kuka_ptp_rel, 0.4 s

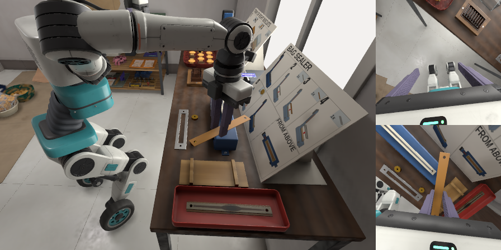R joints 31 129 -43 94 -58 83 -14, 238 -619 120, -1 0 -100, -14 -99 0, 27. L joints 127 13 -92 90 -54 97 -102, 373 6 210, 0 0 -100, 0 -100 0, 128. Torso joints 214. Base. Camera -115 -870 504, 51 55 -66, 74 -67 1

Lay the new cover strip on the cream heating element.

R: PTP_REL {A1 -5.93, A2 -6.02, A3 12.25, A4 -0.20, A5 -2.63, A6 3.28, A7 -10.51}
R: GRIP(15.7)
